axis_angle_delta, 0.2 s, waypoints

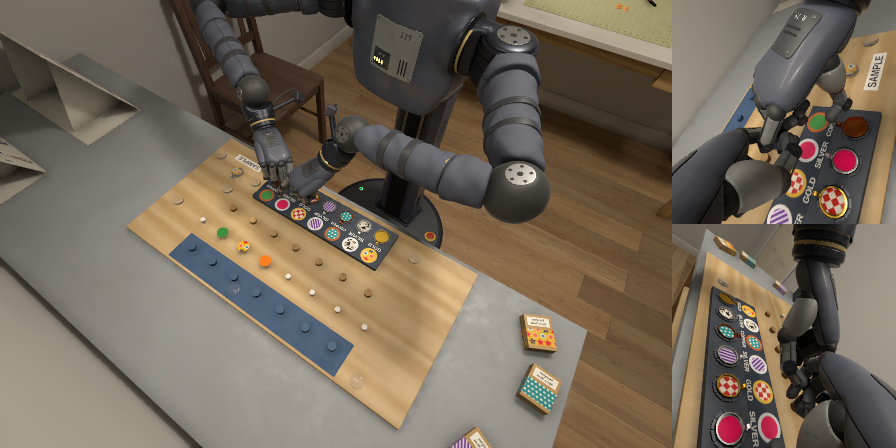R 447 -51 895, 15 20 -97, 37 89 25, 28, tips 16 14 108, 17 70 106, 6 44 74, -10 40 66, -22 39 60. L 439 19 898, -7 -3 -100, -84 54 4, 0, tips 49 -81 89, 35 -111 121, 5 -40 64, -10 -37 59, -22 -38 54. Base. Camera 785 421 1582, -41 -36 -84, -67 74 1

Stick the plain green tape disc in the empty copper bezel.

right position: 0.9 -0.7 0.2; rotation: 0.38 0.41 -0.83 3.0; gripper: 2.7; thumb: 0.0 0.0 0.0; index: -0.6 -0.4 -0.1; middle: 0.1 0.1 0.1; ring: 0.0 0.0 0.0; little: 0.0 -0.1 -0.1
left position: -0.6 0.5 -0.6; rotation: -0.14 -0.90 -0.41 0.8; thumb: 0.4 0.8 0.9; index: 0.1 0.6 0.2; middle: 0.0 0.0 0.0; ring: 0.0 0.0 0.0; little: 0.0 0.0 0.0
base: 0.0 0.0 0.0
